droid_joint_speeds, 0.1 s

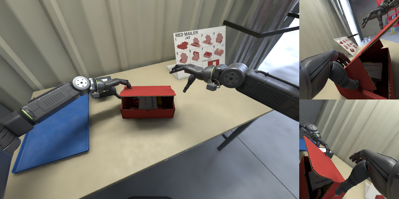R joints 72 61 -73 109 91 -27 5, 555 -124 998, 20 50 -84, 69 54 48, 81, tips 13 -11 103, 17 89 104, 4 89 105, -11 90 102, -24 88 85. L joints 58 49 -66 86 122 -34 -35, 587 123 899, 3 -58 -81, -68 58 -44, 55, tips 12 -5 104, 18 -73 105, 3 -73 105, -11 -73 102, -23 -75 92. Torso joints 666. Base. Head 0 47. Camera 133 0 1336, 68 0 -73, 0 -100 0

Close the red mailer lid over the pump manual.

[-0.21, -0.21, 0.39, 0.62, -2.39, -0.81, 2.08, 0.00, 0.000, 0.000, 0.000, 0.000, 0.000, 0.000, 0.000, 0.000, 0.000, 0.000, 0.000, 0.000, 0.000, 0.000, 0.000, 0.00, 0.00, 0.00, 0.00, 0.00, 0.00, 0.00, 0.35, 0.000, 0.000, 0.000, 0.000, 0.000, 0.000, 0.011, -0.002, 0.000, 0.000, 0.000, 0.000, 0.000, 0.000, 0.000, 0.000, 0.000, 0.000, 0.00, 0.00, 0.00]
